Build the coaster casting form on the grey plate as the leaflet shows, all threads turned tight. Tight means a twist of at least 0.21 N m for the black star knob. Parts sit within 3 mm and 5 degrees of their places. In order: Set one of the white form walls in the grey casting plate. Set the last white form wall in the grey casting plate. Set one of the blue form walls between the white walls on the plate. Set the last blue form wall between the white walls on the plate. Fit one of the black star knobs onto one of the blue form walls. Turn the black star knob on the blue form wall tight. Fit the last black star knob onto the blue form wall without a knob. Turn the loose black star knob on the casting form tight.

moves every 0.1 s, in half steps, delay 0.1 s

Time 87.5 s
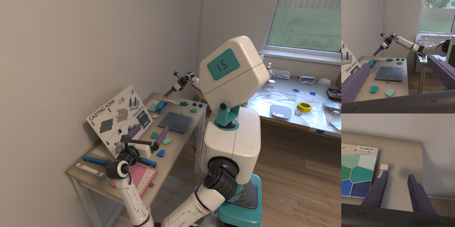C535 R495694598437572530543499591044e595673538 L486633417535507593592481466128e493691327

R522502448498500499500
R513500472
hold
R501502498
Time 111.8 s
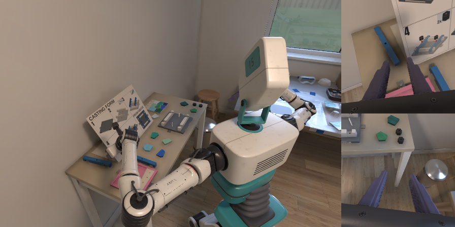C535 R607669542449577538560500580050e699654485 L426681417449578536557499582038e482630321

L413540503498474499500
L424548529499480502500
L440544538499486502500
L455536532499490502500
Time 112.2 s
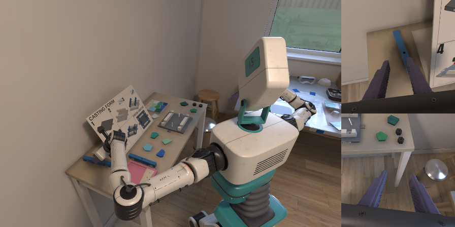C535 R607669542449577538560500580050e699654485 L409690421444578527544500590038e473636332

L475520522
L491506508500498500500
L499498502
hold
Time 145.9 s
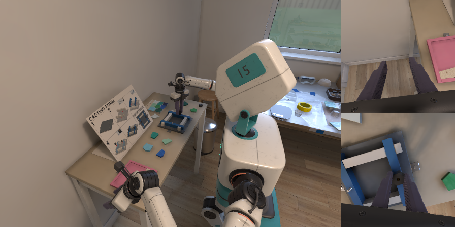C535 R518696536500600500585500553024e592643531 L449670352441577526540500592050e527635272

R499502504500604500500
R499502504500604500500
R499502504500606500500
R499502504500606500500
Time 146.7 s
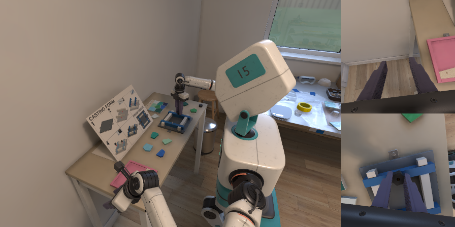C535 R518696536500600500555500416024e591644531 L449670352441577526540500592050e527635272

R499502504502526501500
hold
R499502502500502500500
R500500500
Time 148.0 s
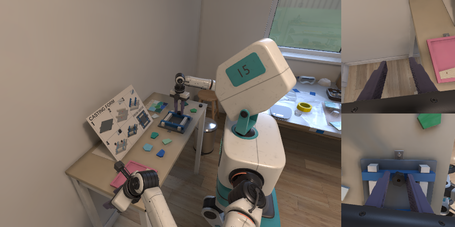C535 R518696537500600500594500467037e591644531 L449670352441577526540500592050e527635272

R500500500500390500500
R500502500500388500500
R500500500500388500500
R500500500499390502500e504492501 Le499500502
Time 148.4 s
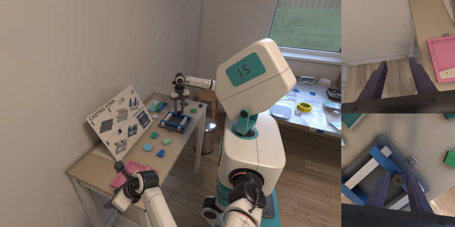C535 R518696536500600500587500549037e591644531 L449670352441577526540500592050e527635272

R500500500499390502500
R500498500500390500500
R501500498500390500500
R498500499500390500500
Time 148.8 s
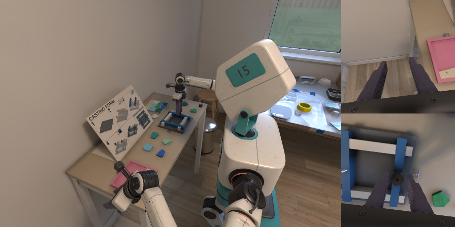C535 R518696536500600500522500597037e591643531 L449670352441577526540500592050e527635272

R500500500500390500500
R500500500500390500500
R500500500500390500500
R500500500500390500500
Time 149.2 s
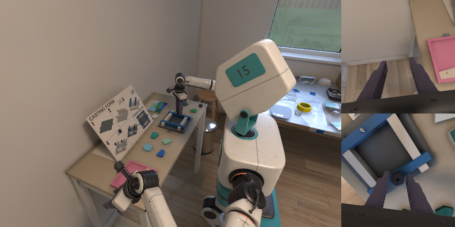C535 R518696536500600500443500582037e591644531 L449670352441577526540500592050e527635272

R500500500500390500500
R500500500500396500500e500494500 Le500502500
R500500500500436500500
R500498500500478500500
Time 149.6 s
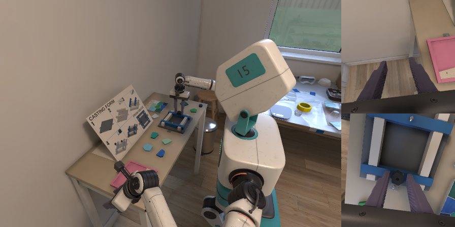C535 R518696536500600500402500519037e591643531 L449670352441577526540500592050e527635272

hold
R500500500500500500463
hold
hold
hold
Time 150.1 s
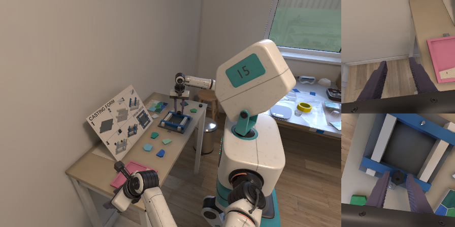C535 R518696536500600500401500515027e591643531 L449670352441577526540500592050e527635272

hold
hold
R499500502500508500500
R499500502500546500500
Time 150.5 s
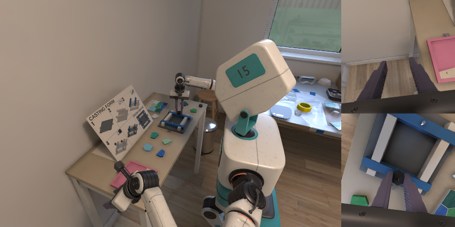C535 R518696536500600500401500517024e591643531 L449670352441577526540500592050e527635272

R500500500500588500500
R498502501500608500500
R498502501500610500500
R498502501500610500500
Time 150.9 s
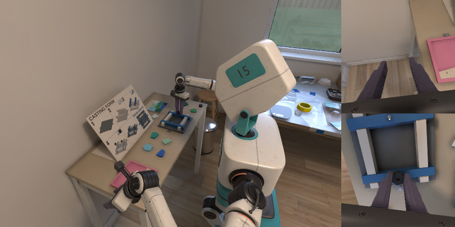C535 R518696536500600500438500579024e591644531 L449670352441577526540500592050e527635272

R498502501500610500500
R498502501500610500500e502494501 Le500502500
R498502501500610500500
R498502501500612500500
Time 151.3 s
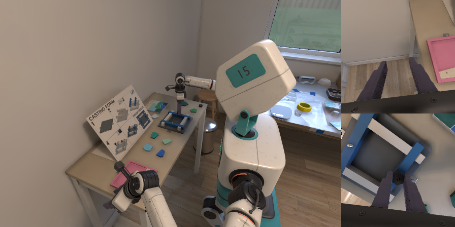C535 R518696536500600500516500599024e592643531 L449670352441577526540500592050e527635272

R497502503500612500500
R497502503500610500500
R497502503500610500500
R497502503500610500500
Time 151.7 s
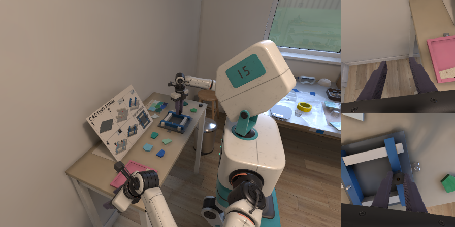C535 R518696536500600500584500554024e592644531 L449670352441577526540500592050e527635272

R499502504502610501500
R499502504502612501500
R499502504500612500500e499496502
R499502504500610500500
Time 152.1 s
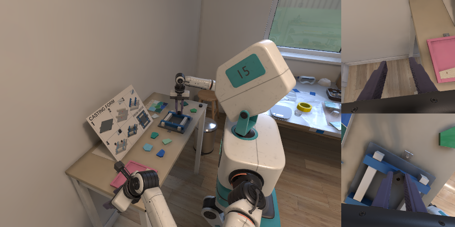C535 R518696536500600500596500474024e592644531 L449670352441577526540500592050e527635272

R499502504502610501500
R499502504501610498500
R499502504500604500513
R501502504500566500500
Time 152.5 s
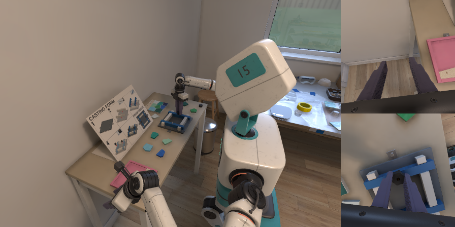C535 R518696536500600500547500412024e591644531 L449670352441577526540500592050e527635272

R501502504501526498500
hold
R500502500500502500500
hold
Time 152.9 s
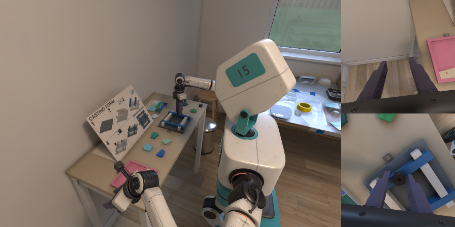C535 R518696536500600500536500407037e591644531 L449670352441577526540500592050e527635272

hold
hold
hold
R500498500500452500500
R500498500500406500500
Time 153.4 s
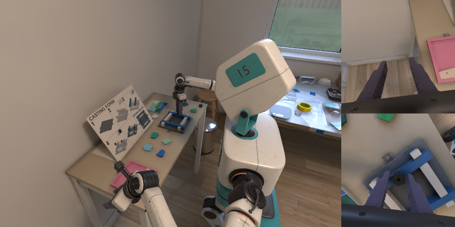C535 R518696536500600500549500413037e591644531 L449670352441577526540500592050e527635272

R500500500500392500500e502494501 Le499500502
R500500500500390500500
R500500500500390500500
R500500500500390500500
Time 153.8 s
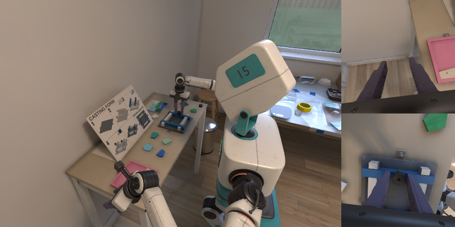C535 R518696536500600500597500477037e592643531 L449670352441577526540500592050e527635272

R500500500500388500500
R500500500500388500500
R500500500500390500500
R500500500500390500500
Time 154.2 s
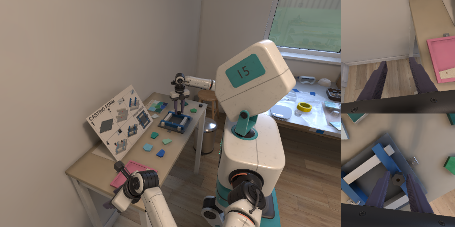C535 R518696536500600500582500558037e591644531 L449670352441577526540500592050e527635272

R500500500500390500500e501496502
R500500500500390500500 Le498508499
R500500500500390500500
R500500500500390500500
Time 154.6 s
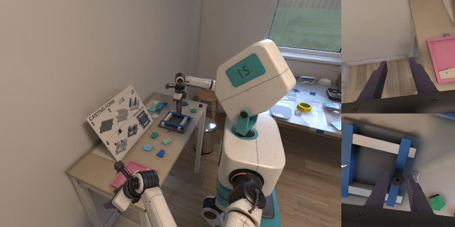C535 R518696536500600500512500599037e591644531 L449670352441577526540500592050e526636272

R500500500500390500500
R500500500500390500500e500494500 Le500500500
R500500500500390500500
R500498500500390500500
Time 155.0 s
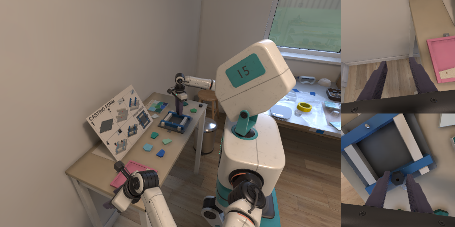C535 R518696536500600500435500576037e592643531 L449670352441577526540500592050e526636272

R500500500498388499500
R500500500498396499500
R500500500500436500500
hold
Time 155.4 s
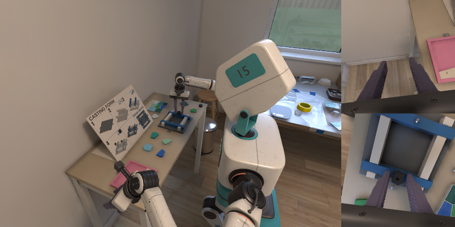C535 R518696536500600499401500516037e591644531 L449670352441577526540500592050e526636272

hold
R500500500500500500463
hold
hold
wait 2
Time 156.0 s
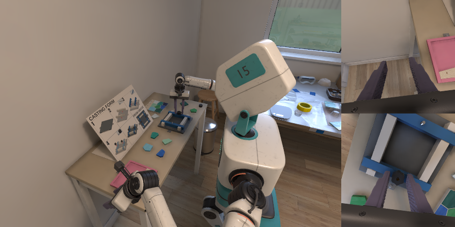C535 R518696536500600500401500515025e591644531 L449670352441577526540500592050e526636272

hold
R499500502500508500500
R499500502500546500500
R499500502500588500500
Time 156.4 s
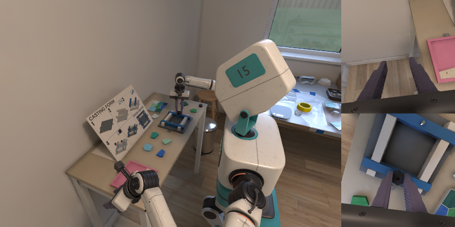C535 R518696536500600500402500521024e591644531 L449670352441577526540500592050e526636272

R498500501500606500500
R498500501500610500500e500494500 Le500502500
R498500501500612500500
R498500501500612500500
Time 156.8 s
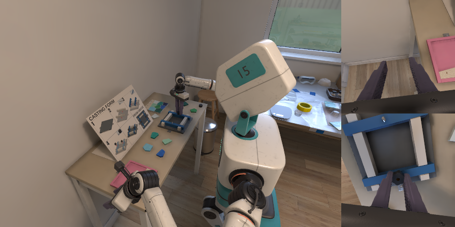C535 R518696536500600499446500584024e592643531 L449670352441577526540500592050e526636272

R498500501500610500500
R498500501500610500500
R498500501500612500500
R497500503500612500500
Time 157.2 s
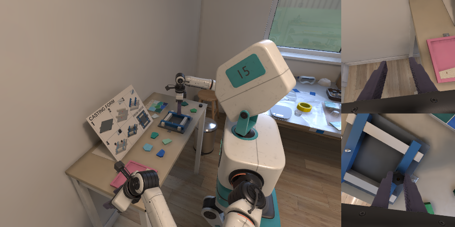C535 R518696536500600500526500597024e592644531 L449670352441577526540500592050e526636272

R497500503500610500500
R497500503500612500500e498496501
R497500503500612500500
R499500504500612500500
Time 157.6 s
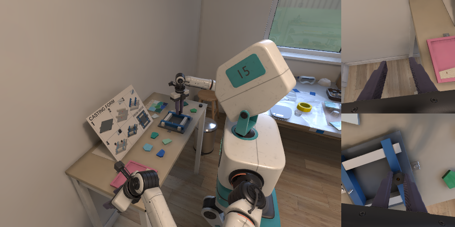C535 R518696536500600500589500546024e592643531 L449670352441577526540500592050e526636272

R499500504500612500500
R499500504500610500500
R499500504500610500500
R499500504500612500500e499496502
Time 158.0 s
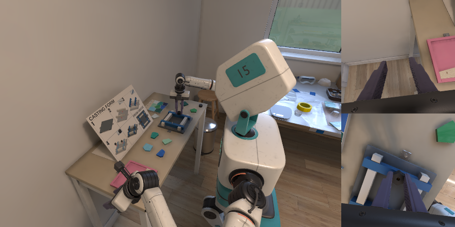C535 R518696536500600500594500465024e592644531 L449670352441577526540500592050e527636272

R499500504500612500500
R499500504500604500513
R499500504500568500500
R501500502500528500500
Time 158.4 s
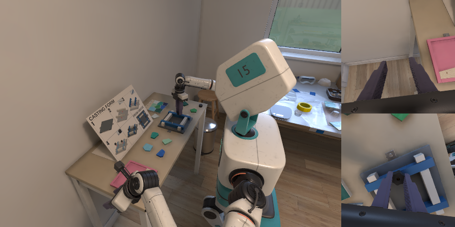C535 R518696536500600500543500410024e591644531 L449670352441577526540500592050e527635272

hold
R499500502
hold
hold
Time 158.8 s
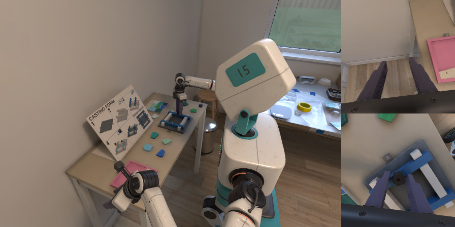C535 R518696536500600500538500407037e591644531 L449670352441577526540500592050e527635272

hold
hold
R500500500500454500500
R500502500500408500500
R500502500500392500500
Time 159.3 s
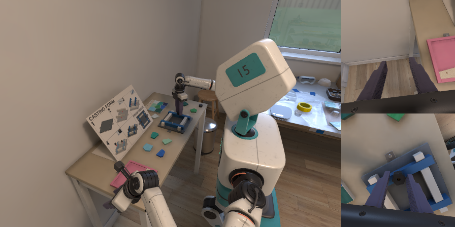C535 R518696536500600500566500425037e591644531 L449670352441577526540500592050e527635272

R500500500500390500500
R502500501500388500500e502494501 Le499500502
R500500500500388500500
R500500500500390500500
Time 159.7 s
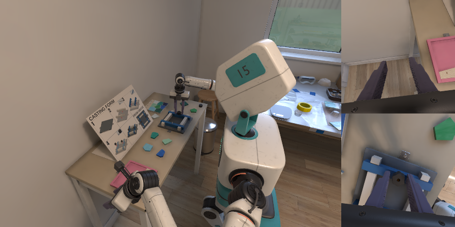C535 R518696536500600500600500500037e592643531 L449670352441577526540500592050e527636272

R500500500500390500500
R500500500500390500500
R500500500500390500500
R500500500500390500500
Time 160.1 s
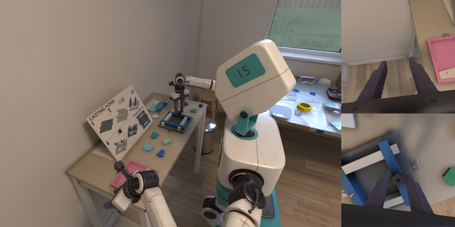C535 R518696536500600500567500574037e591644531 L449670352441577526540500592050e527636272

R500500500500390500500
R500500500500390500500e502496501
R500500500500390500500
R500500500500390500500
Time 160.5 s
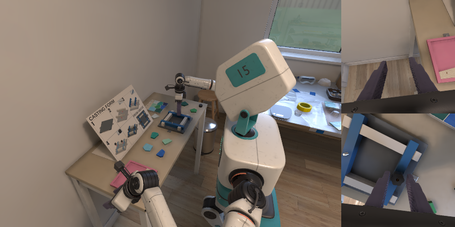C535 R518696536500600500490500600037e591643531 L449670352441577526540500592050e527635272

R500502500500388500500
R500500500498388499500
R500500500498390499500
R500500500500390500500
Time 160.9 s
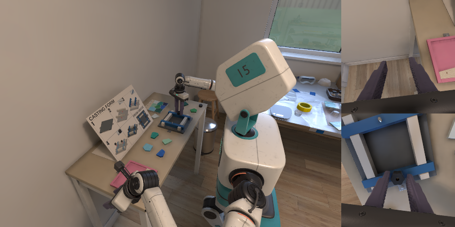C535 R518696536500600499419501559037e591644531 L449670352441577526540500592050e527635272

R500500500500398500500
R500500500500436500500e502494501 Le499500502
hold
hold
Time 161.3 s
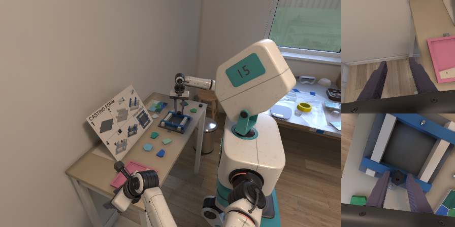C535 R518696536500600500401500514037e591643531 L449670352441577526540500592050e527635272

R500500500500500500463
hold
hold
hold
hold
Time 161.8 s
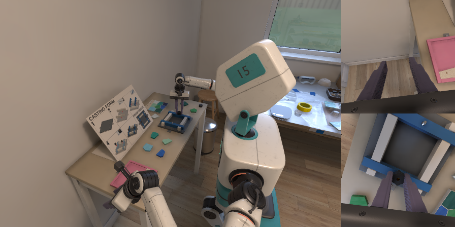C535 R518696536500600500401500514024e591643531 L449670352441577526540500592050e527635272

hold
R500500500500508500500
R500500500500546500500
R498500499500588500500
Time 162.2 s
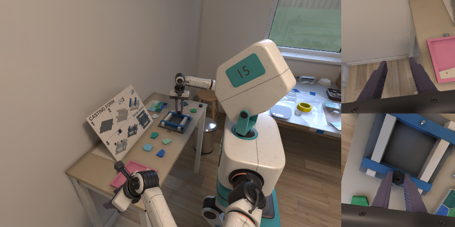C535 R518696536500600500404500528024e591643531 L449670352441577526540500592050e527635272

R498502499500606500500
R498502501500610500500
R498502501500610500500
R498502501500610500500
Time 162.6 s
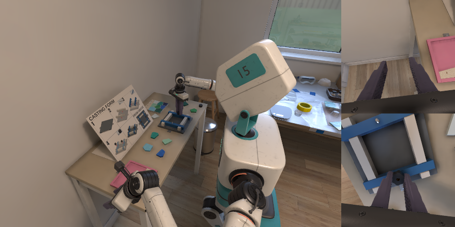C535 R518696536500600499455501589024e592644531 L449670352441577526540500592050e527635272

R498502501500610500500e500494500 Le500502500
R498502501500610500500
R497502503500610500500
R497502503500610500500
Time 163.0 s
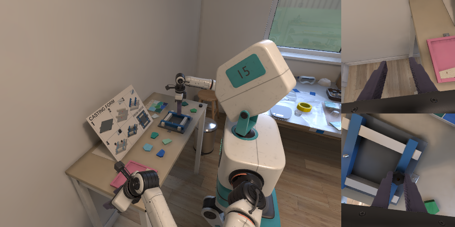C535 R518696536500600499536501593024e592643531 L449670352441577526540500592050e527635272

R497502503500612500500
R497502503501612498500
R497502503501610498500
R499502504500610500500
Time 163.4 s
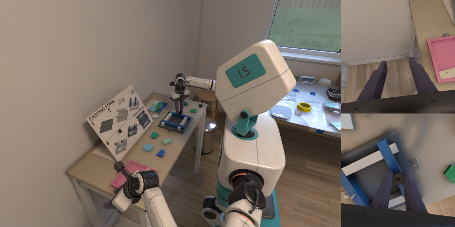C535 R518697536499600500593501536024e592644531 L449670352441577526540500592050e527635272

R499502504500610500500
R499502504501610498500e498496501
R499502504501610498500
R499502504500610500500
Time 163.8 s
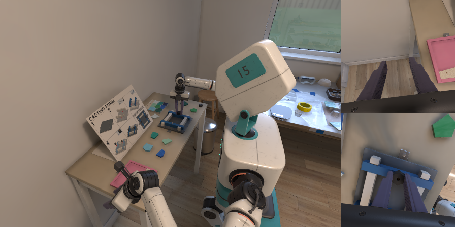C535 R518697536499600500590501456024e592644531 L449670352441577526540500592050e527635272

R501502504500612500500
R501502504500604500513
R501502504500566500500
R501502504500526500500
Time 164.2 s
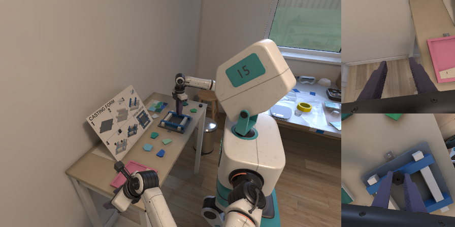C535 R518697536500600500540500408024e591644531 L449670352441577526540500592050e527635272

hold
R500500500
R501500498500500500500
hold
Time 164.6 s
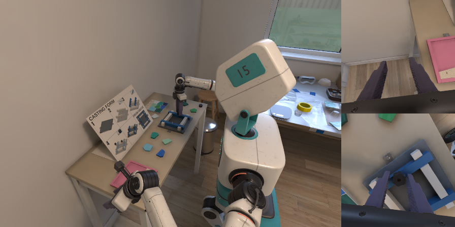C535 R518697536500600500538501407037e592644531 L449670352441577526540500592050e527635272

R500500500
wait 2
R500500500500454500500
R500500500500406500500
R500500500500390500500e500494500 Le500502500
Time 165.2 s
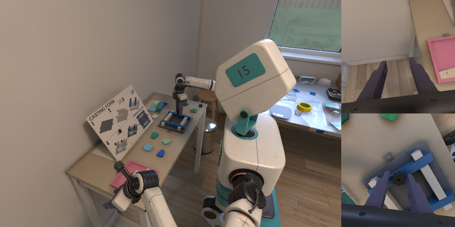C535 R518697536500600500559501419037e592644531 L449670352441577526540500592050e527635272

R500500500500390500500
R500498500500390500500
R500500500500390500500
R500500500500390500500
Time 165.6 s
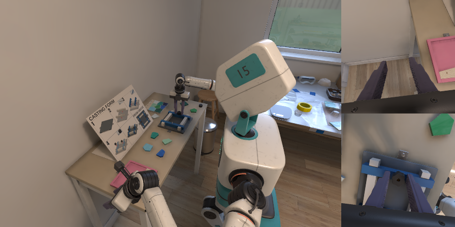C535 R518697536500600500599500489037e592644531 L449670352441577526540500592050e527635272

R500500500500390500500
R500500500500390500500
R500500500500390500500
R500500500500390500500e500494500 Le500502500
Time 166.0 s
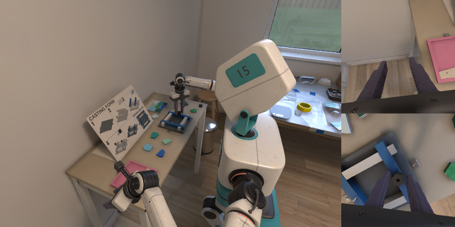C535 R518697536500600500575500566037e592644531 L449670352441577526540500592050e527635272

R500500500500388500500
R500498500500388500500
R500500500500390500500
R500500500500390500500
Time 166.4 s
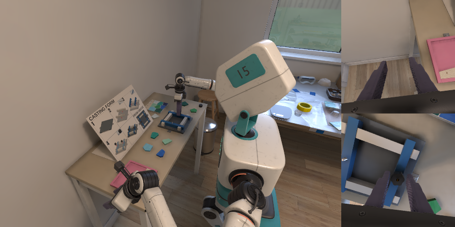C535 R518696536500600500500500600037e591644531 L449670352441577526540500592050e527635272

R500500500500390500500
R500500500500390500500
R500500500500390500500
R500500500500390500500e499496502
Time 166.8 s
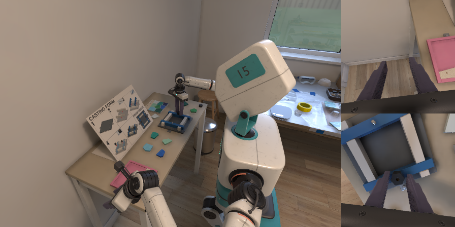C535 R518697536500600500426500567037e591644531 L449670352441577526540500592050e527635272

R500500500500398500500
R500500500500436500500
hold
R500500500500496500500
